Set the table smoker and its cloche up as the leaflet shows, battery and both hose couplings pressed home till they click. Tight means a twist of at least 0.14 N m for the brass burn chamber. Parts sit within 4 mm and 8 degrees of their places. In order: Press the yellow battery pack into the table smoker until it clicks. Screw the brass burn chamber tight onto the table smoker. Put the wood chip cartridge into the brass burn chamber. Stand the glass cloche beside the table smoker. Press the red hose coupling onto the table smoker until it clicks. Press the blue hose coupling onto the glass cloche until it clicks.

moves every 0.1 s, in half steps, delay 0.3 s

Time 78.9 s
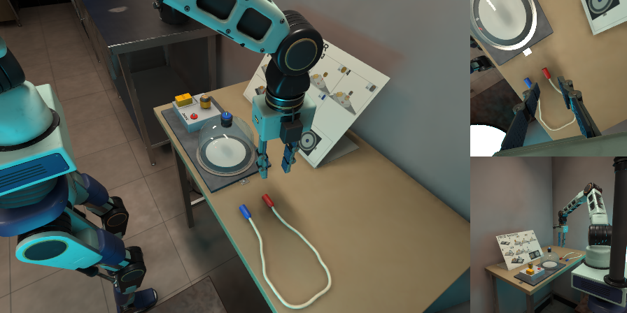C548 R528611344505600506594494534042e448506321

R504540493506464509500
R504538493506466509500
R504536493506468509500
R503534494504470507500
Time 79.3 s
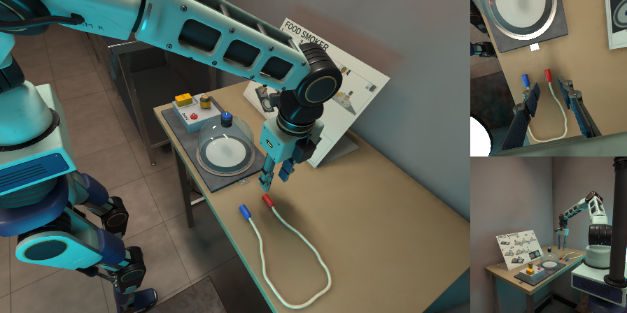C548 R529619343495599511581498558042e454518316

R503526494503476506500
R503520497503482506500
R501510499
R500502500500498500500
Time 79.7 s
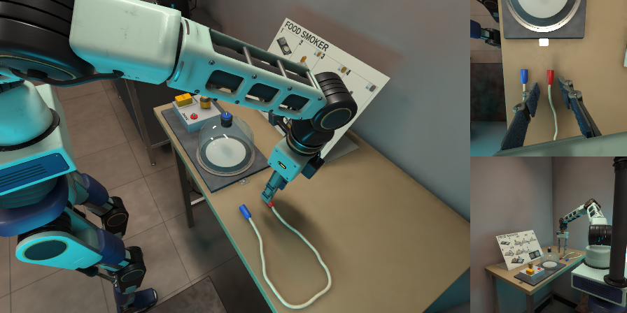C548 R530627341486598513565500576042e460529316

hold
R500500500
hold
hold
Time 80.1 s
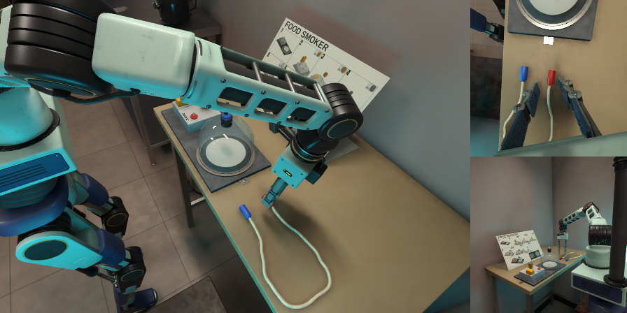C548 R530629341483598513560500580042e461530316

R499518507500498500500
R500534514
R498542516500498500500
R497540511
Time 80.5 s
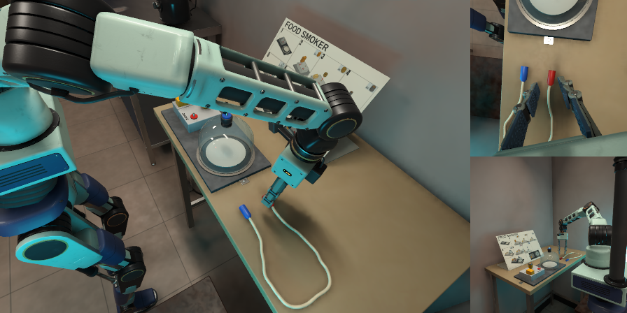C548 R530630341483598513560500580042e461531316

R494532506
R496524504
R499512501
R499504501
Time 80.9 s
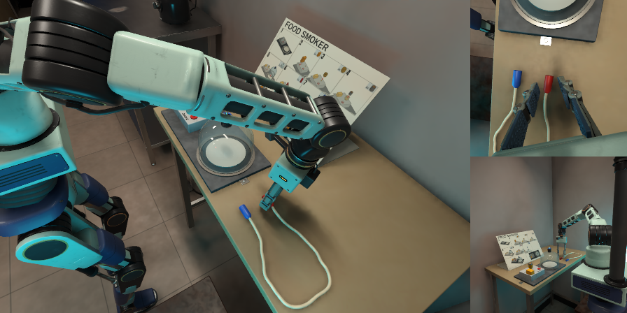C548 R530639344483598513559500581042e463535317

hold
hold
R500500500500500500460
R500500500500500500460
R500500500500500500460
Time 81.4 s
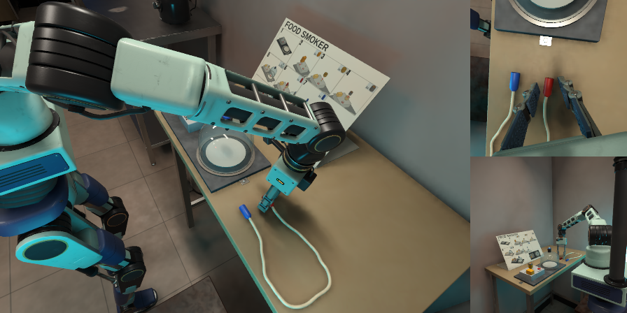C548 R529640344483598513559500580042e463536316

R500500500500500500466
hold
hold
hold
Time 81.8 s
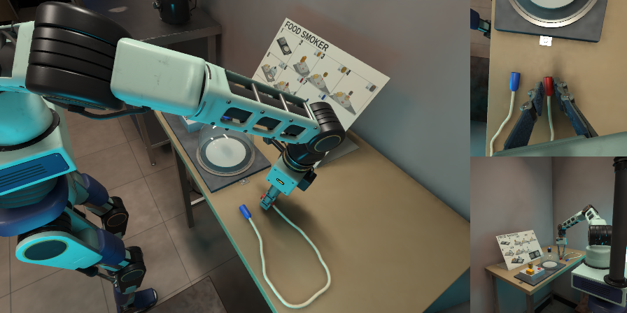C548 R529640344483598513559500580017e463536316

hold
R500488500
R500464500
R508446500499500499500
R524440502496502496500
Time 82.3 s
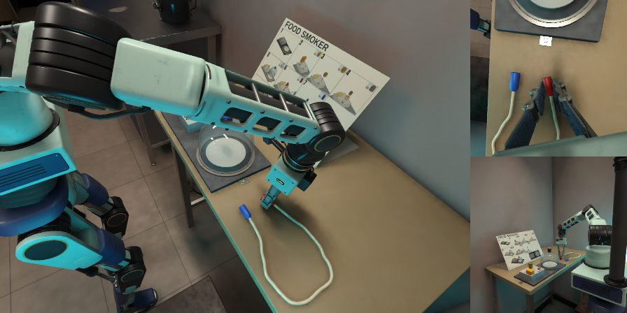C548 R529640344483598513559500580017e463535316

R548442506492504491500
R575450510487504484500e518486550
R586458530485504479500
R576468557482500476500
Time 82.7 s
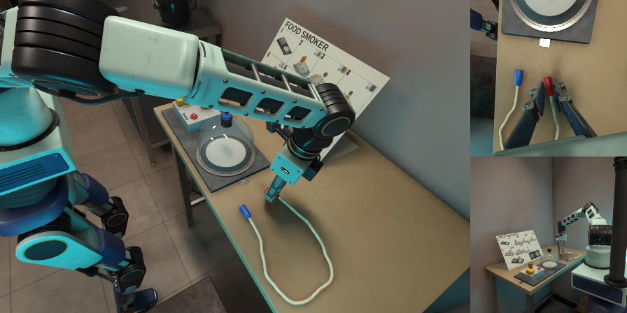C548 R533629344486598511560500580017e462530320

R556476582480494474500
R536484599483492474500
R518488606485490476500
R509488609485488476500
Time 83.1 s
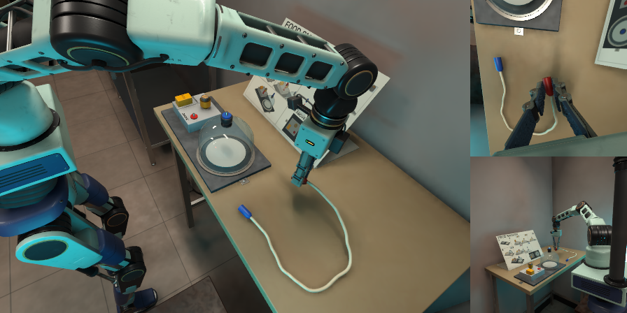C548 R550620353501600499561500579017e467527334

R496486607483488474500
R477482602483488472500
R455476592483490472500
R434470576483494472500
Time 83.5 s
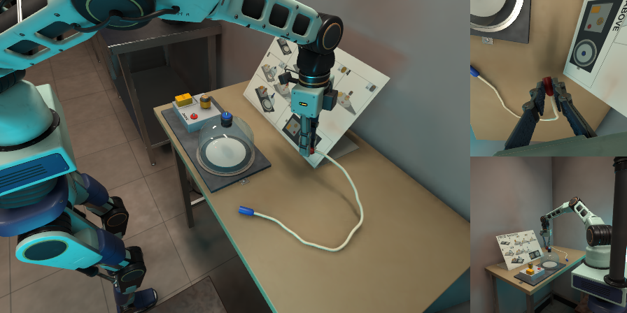C548 R553617376520597487555500584017e466518348

R419470566485494473500
R409470550485496476500
R405472540485498476500
R404476539486498474500
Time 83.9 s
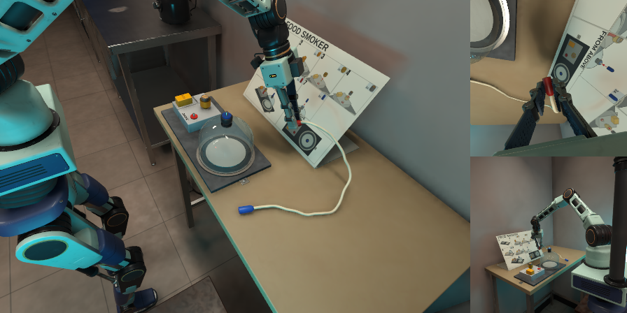C548 R542612395542588477549499587017e455502362

R401480539486496474500
R399488535487492473500
R399498532488490470500
R401508528488488470500
